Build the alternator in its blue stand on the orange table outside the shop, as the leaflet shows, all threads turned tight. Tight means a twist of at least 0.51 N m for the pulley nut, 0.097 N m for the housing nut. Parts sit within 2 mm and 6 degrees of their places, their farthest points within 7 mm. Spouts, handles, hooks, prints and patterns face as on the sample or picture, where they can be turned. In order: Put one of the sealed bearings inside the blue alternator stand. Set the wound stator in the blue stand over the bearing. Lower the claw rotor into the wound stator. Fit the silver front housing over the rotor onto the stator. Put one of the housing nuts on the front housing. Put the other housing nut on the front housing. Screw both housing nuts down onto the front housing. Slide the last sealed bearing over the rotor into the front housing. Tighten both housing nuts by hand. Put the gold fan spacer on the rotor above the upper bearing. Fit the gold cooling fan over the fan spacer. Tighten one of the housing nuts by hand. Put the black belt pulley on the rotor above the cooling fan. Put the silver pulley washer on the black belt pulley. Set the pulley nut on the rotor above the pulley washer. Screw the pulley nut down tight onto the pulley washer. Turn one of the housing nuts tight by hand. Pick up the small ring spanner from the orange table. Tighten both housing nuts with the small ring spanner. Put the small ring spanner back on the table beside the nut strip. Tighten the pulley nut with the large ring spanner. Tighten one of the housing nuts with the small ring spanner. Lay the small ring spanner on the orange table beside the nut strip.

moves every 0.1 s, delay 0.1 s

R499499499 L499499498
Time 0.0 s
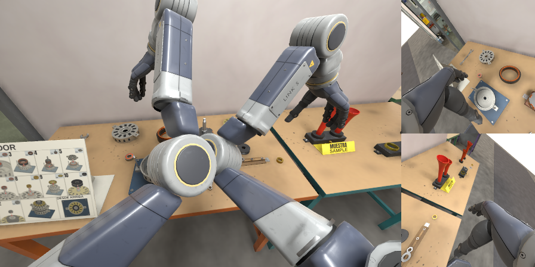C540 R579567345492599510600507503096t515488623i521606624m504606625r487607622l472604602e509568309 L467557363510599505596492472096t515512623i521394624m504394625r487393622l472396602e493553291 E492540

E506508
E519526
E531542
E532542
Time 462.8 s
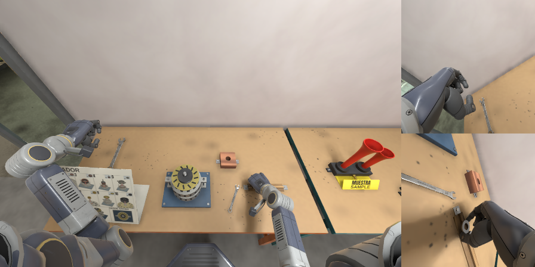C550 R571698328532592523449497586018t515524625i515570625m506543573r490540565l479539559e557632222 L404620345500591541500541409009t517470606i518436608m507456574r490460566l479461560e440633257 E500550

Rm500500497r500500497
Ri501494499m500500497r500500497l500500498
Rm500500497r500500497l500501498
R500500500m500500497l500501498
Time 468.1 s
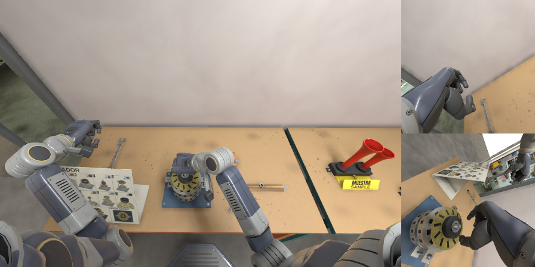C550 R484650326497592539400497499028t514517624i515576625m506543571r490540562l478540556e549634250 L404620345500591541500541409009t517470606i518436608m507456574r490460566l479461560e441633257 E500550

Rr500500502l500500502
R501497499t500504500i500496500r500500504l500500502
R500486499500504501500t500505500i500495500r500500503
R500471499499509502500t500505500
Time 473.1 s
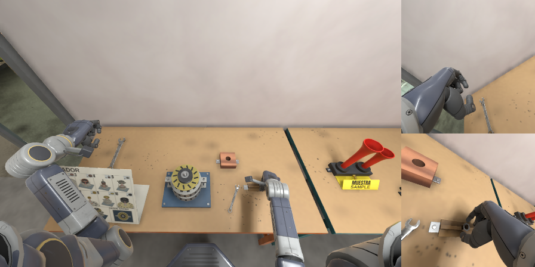C550 R578696329500600500540500592017t515525624i515569625m507544574r490540566l478539560e555634228 L404620345500591541500541409009t517470606i518436608m507456574r490460566l479461560e440633257 E500550

Rt500505500i500496500
Rt500506500i500494500
Ri500494500
Rt500505500i500494500
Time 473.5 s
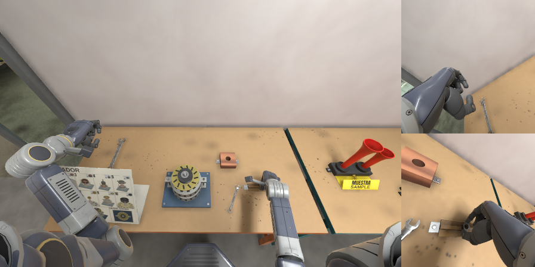C550 R578696329500600500540500592008t515531625i515564626m507544574r490540566l478539560e555634228 L404620345500591541500541409009t517470606i518436608m507456574r490460566l479461560e440633257 E500550

Rt500503499i500496499
Rt500508497i501492497m500500498r500500498l501500498
Rt501512496i502488496m500500497r500500497
Ri502489496m500500497r500500497l501500497
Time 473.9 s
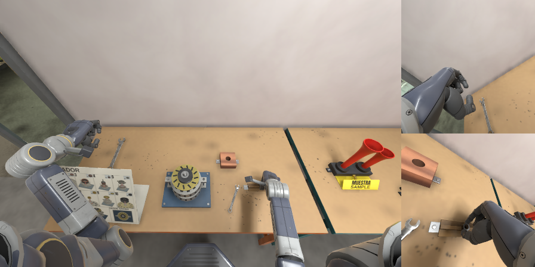C550 R578696329500600500540500592006t515531624i515562626m507544573r490540565l479539559e555634228 L404620345500591541500541409009t517470606i518436608m507456574r490460566l479461560e440633257 E500550

Rt501513496i502488496m500500497r500500497
Rm500500497r500500497l500500498
Rt501512497m500500497r500500497l500500498
hold
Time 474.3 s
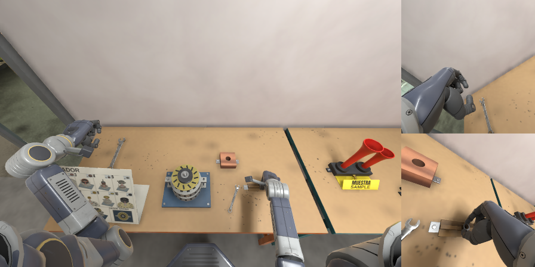C550 R578696329500600500540500592006t515532624i515562625m507544569r490540561l479540556e555634228 L404620345500591541500541409009t517470606i518436608m507456574r490460566l479461560e440633257 E500550

Rm500500497r500500497l500501498
R501496499
R501490499m500500497r500501498l500501498
R499482499500498500500
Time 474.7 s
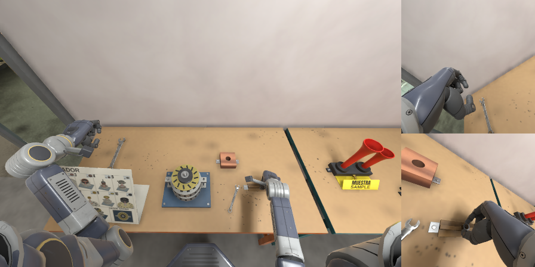C550 R578695329500600500540500592006t515532625i516562625m507544566r490540558l479541553e555634228 L404620345500591541500541409009t517470606i518436608m507456574r490460566l479461560e440633257 E500550

R496474499500495500500m500500497r500501499l500501498
R488471499500492500500
R476474498500490500500m500501498r499501499
R467478498500487500500
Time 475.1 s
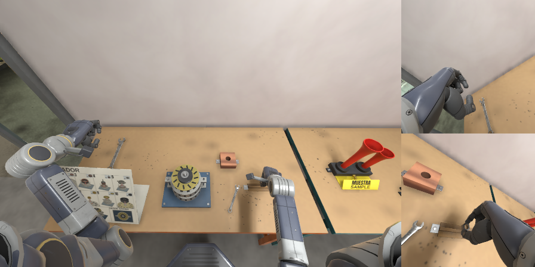C550 R574684329501600500532500595006t515532625i515562625m507544563r490541557l478542551e555633227 L404620345500591541500541409009t517470606i518436608m507456574r490460566l479461560e440633257 E500550

R462480498500484500500
R459481498500482500500r500502499
R455480498500482500500
R453479498500483500500
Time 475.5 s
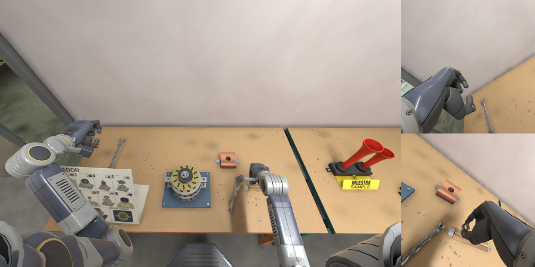C550 R557676328501600500508500600007t515532625i515562625m507545562r490543556l478542551e557633224 L404620345500591541500541409009t517470606i518436608m507456574r490460566l479461560e440633257 E500550

R452479498500483501500
R453479497500483501500
R453479497500483500500
R452479498500483500500
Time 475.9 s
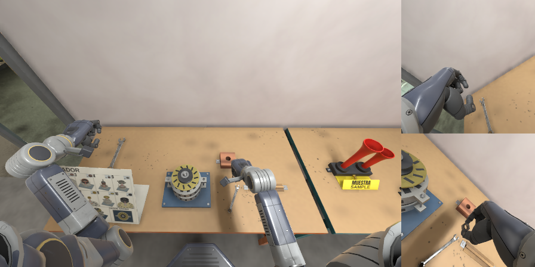C550 R536667327501600501482500598007t515532625i515562625m507545562r490543556l478542551e559633227 L404620345500591541500541409009t517470606i518436608m507456574r490460566l479461560e440633257 E500550

R452479498500482501500
R452478498500482501500
R453479497500483500500
R453480497499483500500
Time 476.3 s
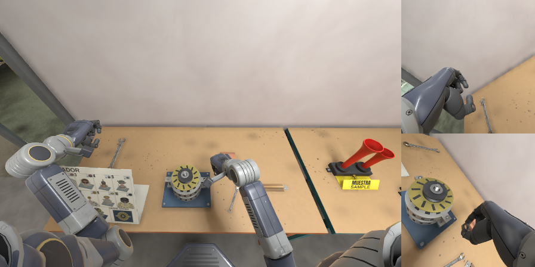C550 R515657327501600501457499590007t515532625i515562625m507545562r490543556l478542551e556635236 L404620345500591541500541409009t517470606i518436608m507456574r490460566l479461560e441633257 E500550

R454479497499483500500
R457480498500483501500e480498526
R461483497500482501500
R466488497500484500500
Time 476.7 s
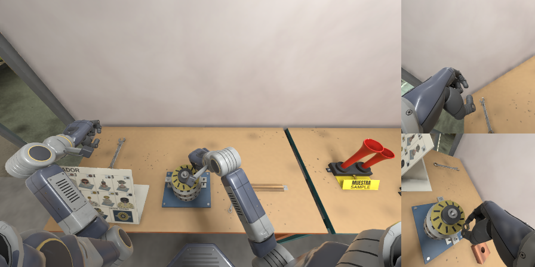C550 R496649326501600500435500576007t515532625i515562625m507545562r490543556l478542551e549634247 L404620345500591541500541409009t517470606i518436608m507456574r490460566l479461560e441633257 E500550

R470494498500488500500
R478503498500492501500
R490512499
R499514499
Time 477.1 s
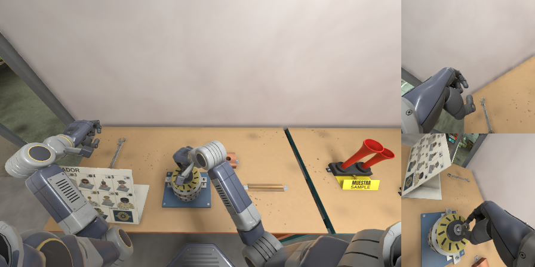C550 R484649325501600500423500564007t515532625i515562625m507545562r490543556l478542551e544633254 L404620345500591541500541409009t517470606i518436608m507456574r490460566l479461560e441633257 E500550

hold
R502501499
hold
R501500499
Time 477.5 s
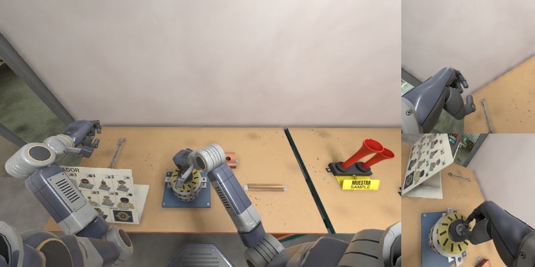C550 R484652325500600500424500565007t515532625i515562625m507545562r490543556l478542551e545633253 L404620345500591541500541409009t517470606i518436608m507456574r490460566l479461560e441633257 E500550

R501501499
R501503500
R502504500
R502505500
R502505500
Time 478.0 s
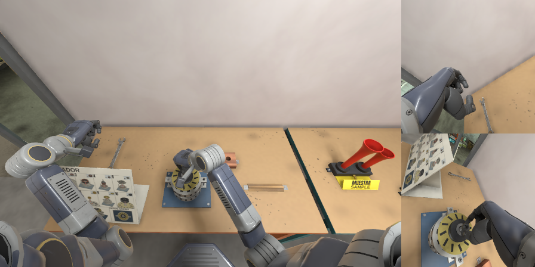C550 R484653326500600500424500565007t515532625i515562625m507545562r490543556l478542551e545633253 L404620345500591541500541409009t517470606i518436608m507456574r490460566l479461560e441633257 E500550

R501505499
R501506499
R501504499
R501502499
